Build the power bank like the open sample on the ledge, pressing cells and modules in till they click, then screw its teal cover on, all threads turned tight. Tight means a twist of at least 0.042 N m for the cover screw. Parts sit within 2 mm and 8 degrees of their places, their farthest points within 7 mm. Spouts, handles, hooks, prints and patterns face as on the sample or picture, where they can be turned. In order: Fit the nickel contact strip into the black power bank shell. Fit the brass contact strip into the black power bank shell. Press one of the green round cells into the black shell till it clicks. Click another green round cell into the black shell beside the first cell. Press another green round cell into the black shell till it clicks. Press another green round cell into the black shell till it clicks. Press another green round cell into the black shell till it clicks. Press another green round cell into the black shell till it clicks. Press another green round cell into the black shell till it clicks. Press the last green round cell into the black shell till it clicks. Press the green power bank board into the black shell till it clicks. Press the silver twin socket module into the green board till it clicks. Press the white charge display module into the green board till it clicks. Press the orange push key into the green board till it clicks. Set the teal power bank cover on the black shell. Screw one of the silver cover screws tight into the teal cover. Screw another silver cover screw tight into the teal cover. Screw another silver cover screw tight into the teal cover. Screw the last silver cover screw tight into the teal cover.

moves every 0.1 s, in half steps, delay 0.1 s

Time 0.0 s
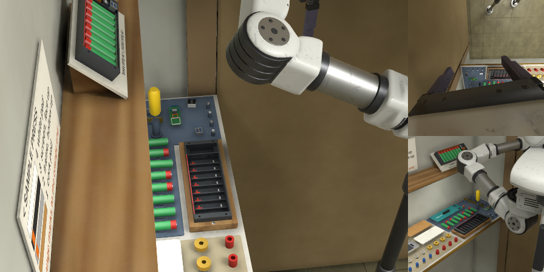C543 R546686542500600500532500405110e520642457

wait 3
R500498500e502506500
Re504510501
Re504514501
Re506514501
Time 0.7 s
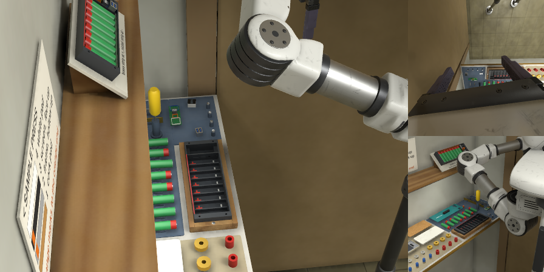C543 R546686542500600499532500405110e521643458

Re506516503
Re508518503
Re508520503
Re508524503
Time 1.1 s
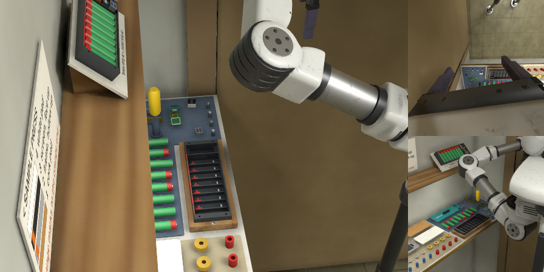C543 R546686542500600500532500405110e522647458

Re510524503
Re510524503
Re509524505
Re509524505
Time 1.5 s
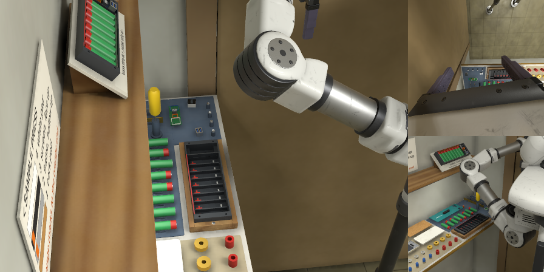C543 R546685542500600500532500405110e524652459

Re511524506
Re511526506
Re511526507
Re511526507
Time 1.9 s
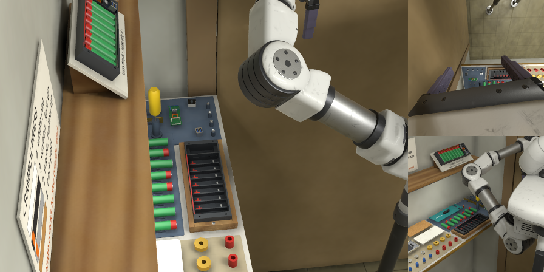C543 R546685542500600499532500405110e526658460

Re511526506
Re513524506
R500502500e511522506
Re509520505
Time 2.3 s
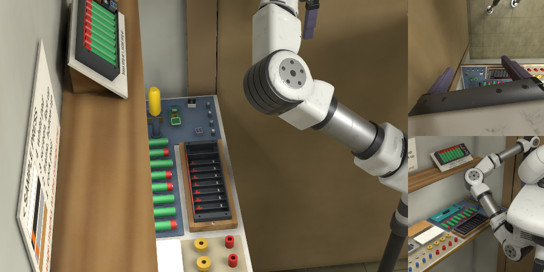C543 R546685542500600500532500405110e529663462

Re507516505
Re505512505
Re504510502
R500502500
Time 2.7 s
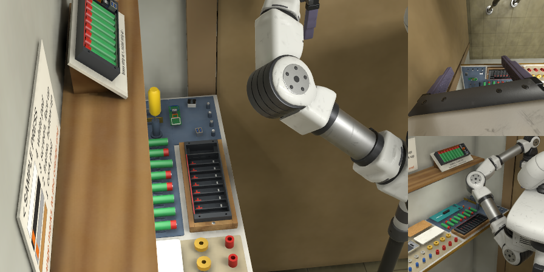C543 R546685542500600500532500405110e530665463

hold
hold
hold
R498502498500500500460
R491508491500502502460
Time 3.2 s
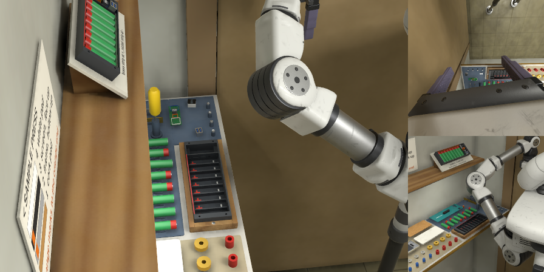C543 R546686542500600499532500405110e530666463

R479518479500502502460
R460534463499504504500
R442548448499506506460
R434556437499510508460
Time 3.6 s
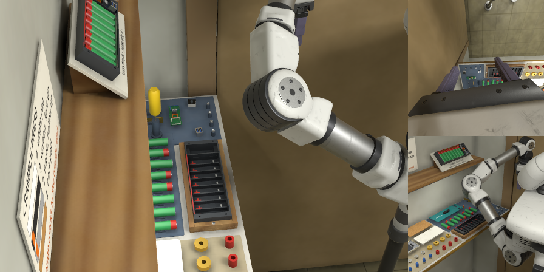C543 R539692535497600499529500404067e527670454

R430558434499510510460
R430558434499508510467
R430560434497508510500
R430560434497508510500e509524418
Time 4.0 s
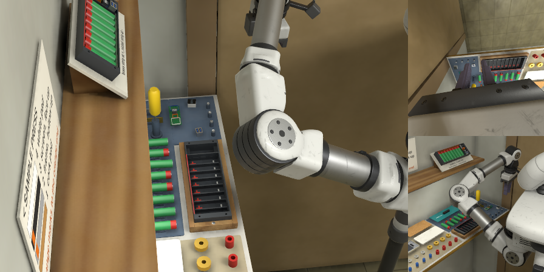C543 R524704521490600499523501403020e523680439

R430558434497508510500e517516419
R430556432497508508500
R432558435499510508500
R432558437499510508500e521520430
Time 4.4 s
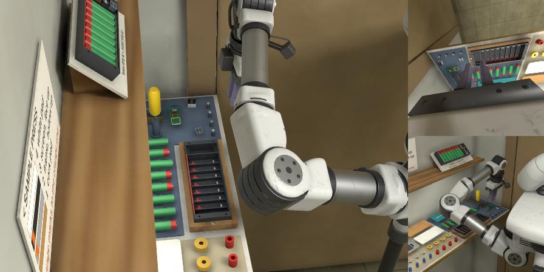C543 R510717507484599498516501401020e526687423

R437552441497508510500e526506437
R453538456497504508500e518508458
R469528472499504504500e507516475
R484514486500502502500
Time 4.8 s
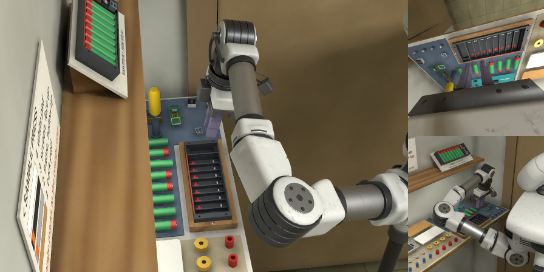C543 R500725498480598498512500401020e529689413

hold
hold
hold
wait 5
R499502506502488500490
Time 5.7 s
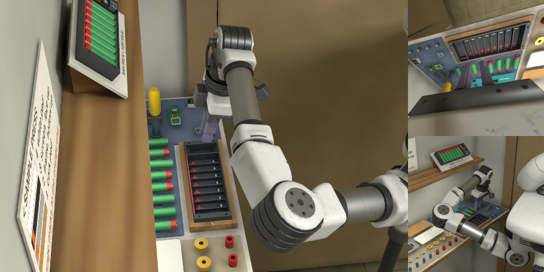C543 R499726497479598498512500401020e530689413

R496504514506474501500
R490506527510450501500
R487508537516430502500
R484512542518418504500
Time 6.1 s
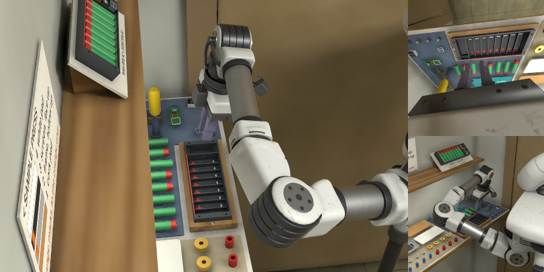C543 R498727501479598497537505407009e528687417

R484512542520412505500
R484512544522410505500
R484512546522410505500
R484512546522410505500
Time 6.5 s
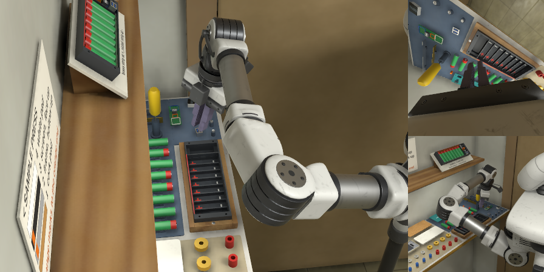C543 R494729510477597497584518448009e526683425

R484512546522410505500e480514544
R484512544522412505500e474530543
R484514544522412505500e480520544
R484514544522410505500
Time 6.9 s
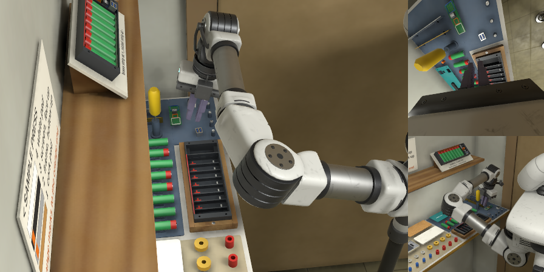C543 R491732519476597497596524511009e522686435

R486514545524410505500
R484514544524412505500
R484512546524412505500
R484514546524410505500
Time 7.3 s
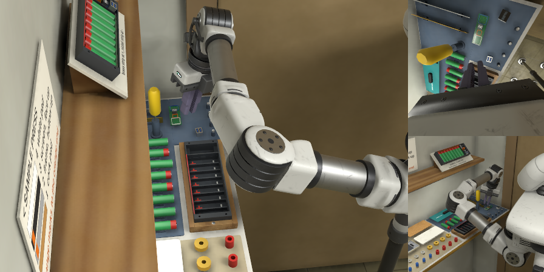C543 R487735529475597496568521570009e520685444

R484514544524412505500
R484514542524414505500
R487512541522422505500
R490510531518440504500
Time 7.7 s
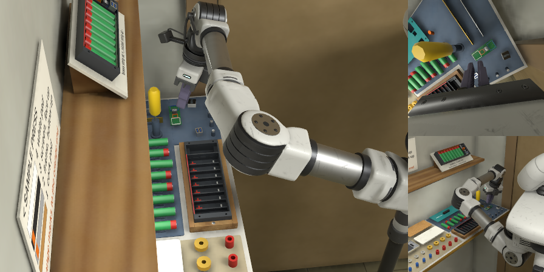C543 R484738538474596496513508599009e520686454

R493506519512462504500
R497502508506482501500
R500500502502494500500
R500500500
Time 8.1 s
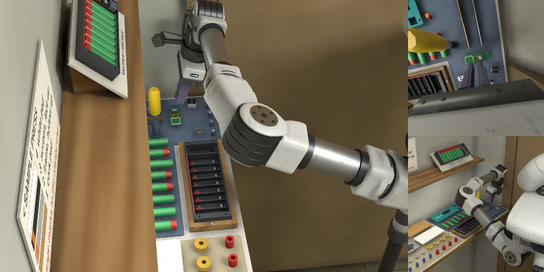C543 R483739542473596496488501599009e519686456

hold
hold
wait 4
R485500504
R468498510500500498500
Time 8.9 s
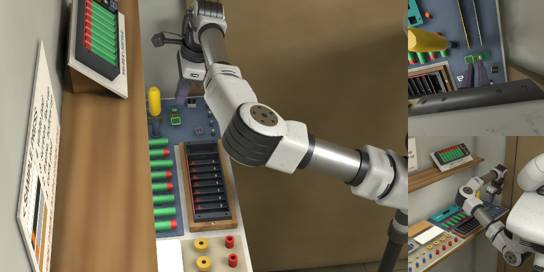C543 R483739542473596496488501599009e519686456

R445496519
R430494523500500498500
R429504521
R436518512
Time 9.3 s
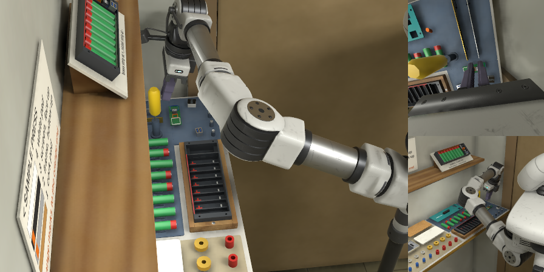C543 R471738545475597496488501599009e519689465

R439532502500500500500
R440538494500500498500
R447534491501500496500
R457520490501500496500
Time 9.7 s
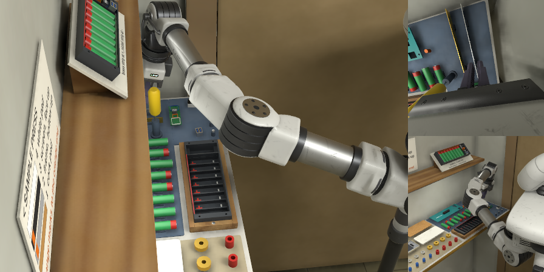C543 R458745545476597496488501599009e518695471

R471510492501500496500
R481504493502500496500
R491502495
hold
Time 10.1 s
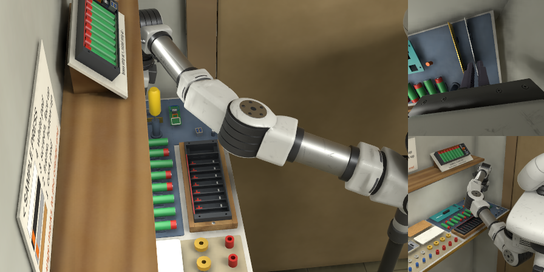C543 R453747544479598497488500599009e518697472

hold
hold
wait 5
R500504500
R500508500
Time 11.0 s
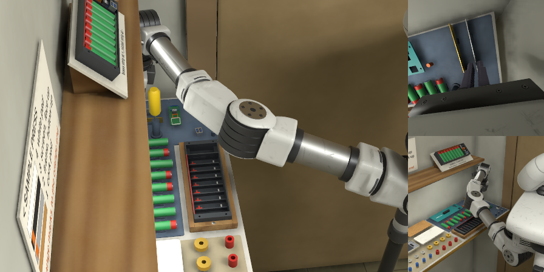C543 R453747544479598497488500599009e517697472

R500510500
R498508500
hold
R500502500
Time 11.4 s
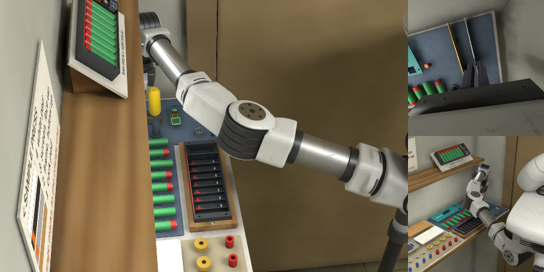C543 R452748544479598497488500599009e517698472

R500500500500500500491
R500500500
hold
hold
hold
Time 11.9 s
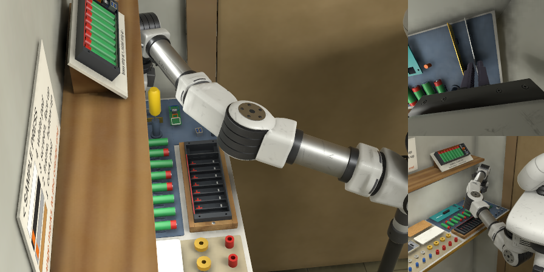C543 R452748544479598497488500599009e517698472

hold
hold
hold
R500492500
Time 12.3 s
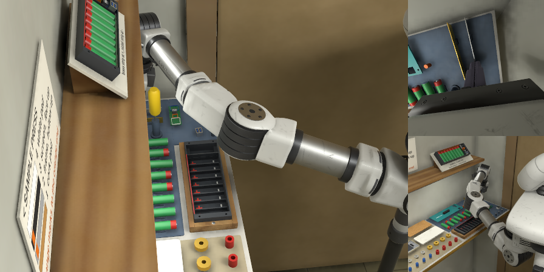C543 R453748544479598497488500599000e517698472

R502484500498500502500
R507482505497500506500
R513482508499500508500
R523476509499500508500
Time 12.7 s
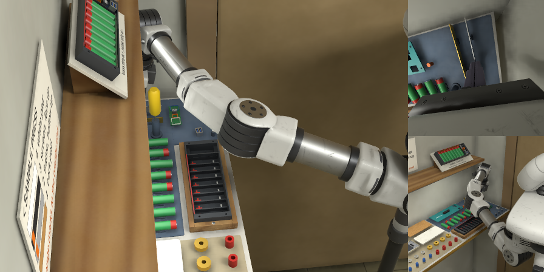C543 R454746544477597496488501599000e518696472

R535466509497504508500
R548460504497510506500
R555460495498516502500
R559468479497528496500
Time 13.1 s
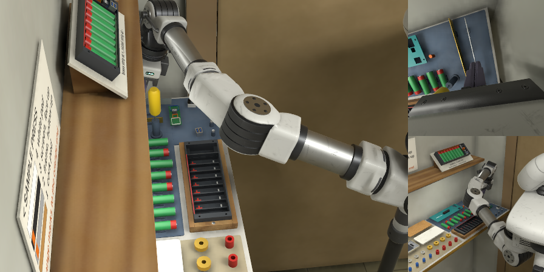C543 R461739546472596496493502600000e519690466

R563480466495540491500
R561496449493550489500e496500419
R558506439494554487500
R557510431496556487500
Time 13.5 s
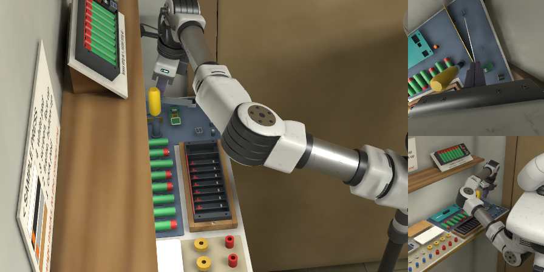C543 R474735537476597500523505597000e519688451

R558510429497556490500
R554506424499556492500
R550504422501554492500
R549504418501552494500
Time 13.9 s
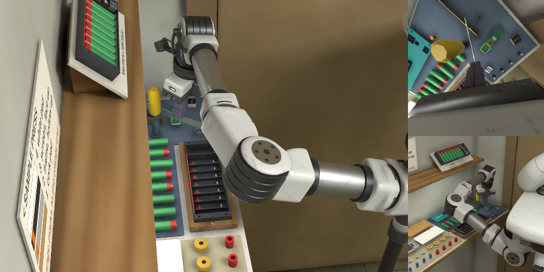C543 R486737523484598507559504581000e521691430

R547502415501552496500
R545502415502552496500
R546502413504550497500
R546504413504550497500
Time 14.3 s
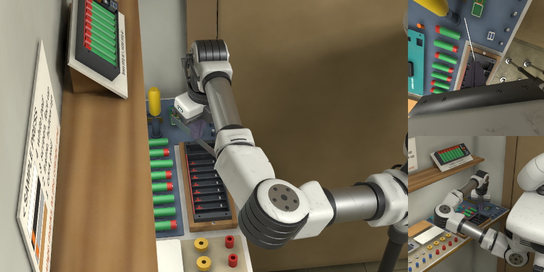C543 R496737505490599513584502554000e529696410

R545506415504550499500e545550417
R542510423504546501500
R537514430504540501500
R527510449502530500500
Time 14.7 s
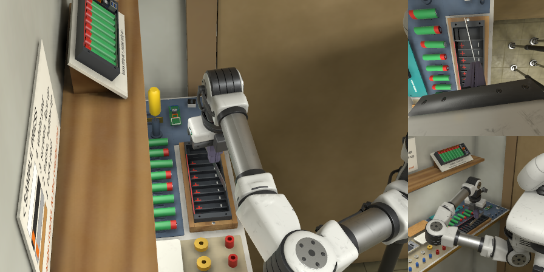C543 R505739489495598519597500523000e538706394

R516508470500518498500
R508504487500508498500
hold
hold
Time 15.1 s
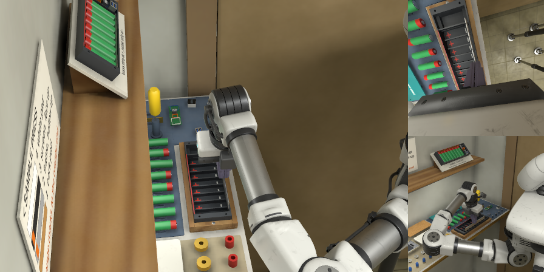C543 R508740483498598520599500511000e541709391

hold
hold
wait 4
R500504500
R500508500
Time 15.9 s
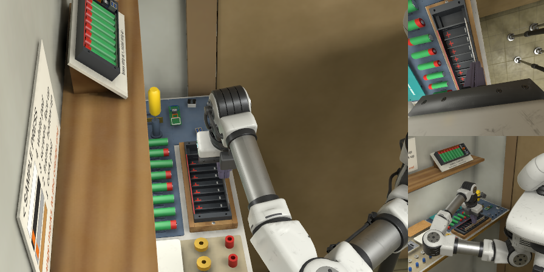C543 R508741483498598520599500511000e541709391

R502514500
R502518500
R502518500
R500516500
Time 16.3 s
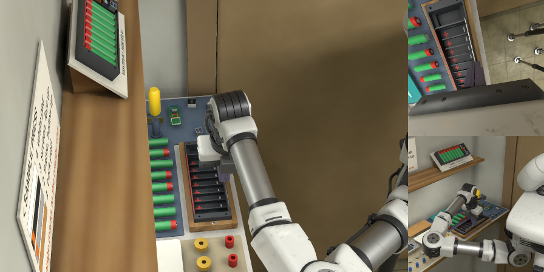C543 R509744483498598520599500511000e541711390

R500514500
R500512500
R500508500
hold
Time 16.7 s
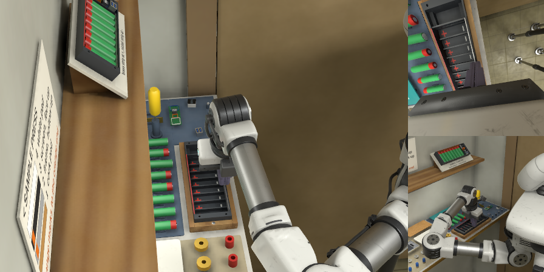C543 R509746483498598520599500511000e542712390

hold
hold
R500500500500500500510
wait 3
R500498500498500500500
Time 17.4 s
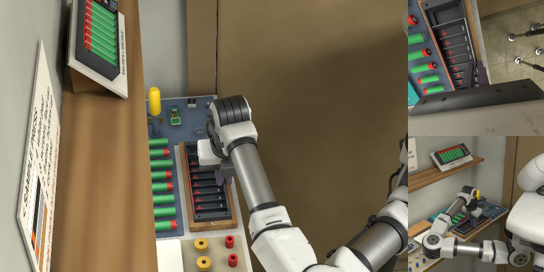C543 R509746483498598520599500511010e542712390

R500494500490500499500
R502490500482500498500
R503492504476500497500
R503496506474500499500
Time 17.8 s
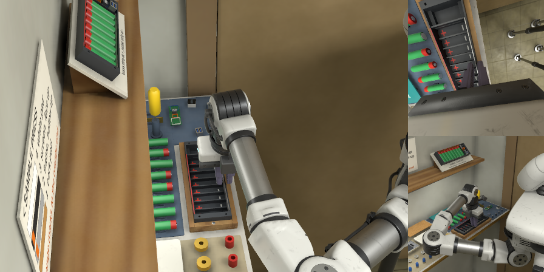C543 R509744483499599512599499511010e538705394

R505500509480500499500
R505504507488500498500
R503506504
R502508502
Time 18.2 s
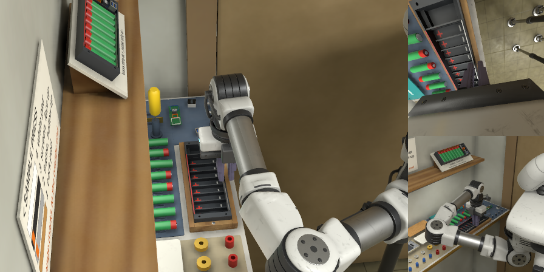C543 R510744484500600499599500511010e535701399

R500510500
R500512500
R500514500
R500516500
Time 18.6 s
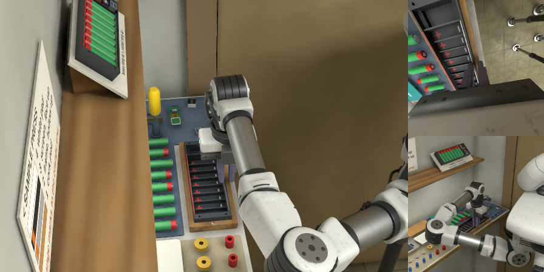C543 R510746485500600500599500511010e535702399

R500516500
R500516500
hold
hold
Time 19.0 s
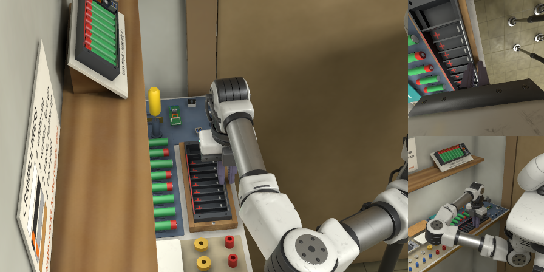C543 R510747485499600500599501511010e535702399

R500506500
R498496500500498498500
R487486506500494502500
R476476515499488506500
R456476527499480510500
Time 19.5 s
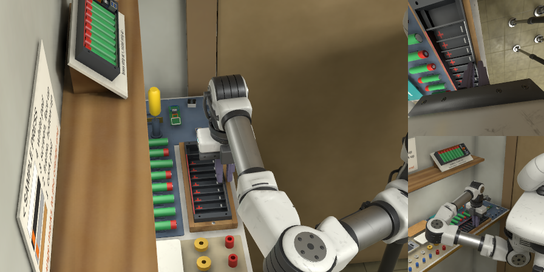C543 R507744486498600499599502516010e534700401

R439478534498470514500
R430480541498466518500e473474551
R426478543499464520500
R424480543501464520500
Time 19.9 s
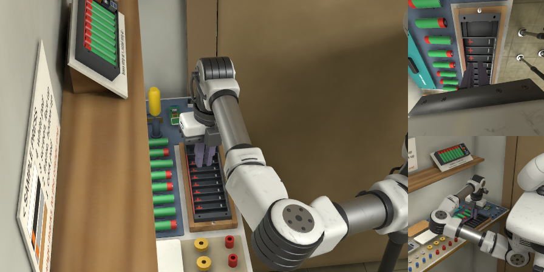C543 R494740494487599496592513538010e529694411

R424478545501464520500
R426478545503464521500
R426478545503466521500
R424478545505466521500
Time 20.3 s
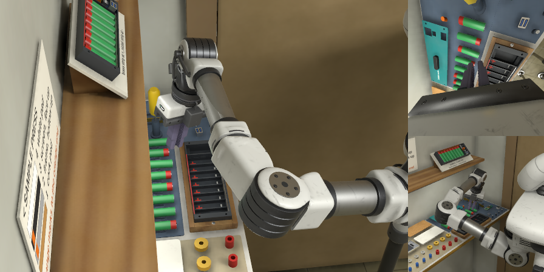C543 R478735503475597493576524560010e524689423

R423478547507466523500
R425478547509466523500
R429478547509466523500
R437482552509466521500
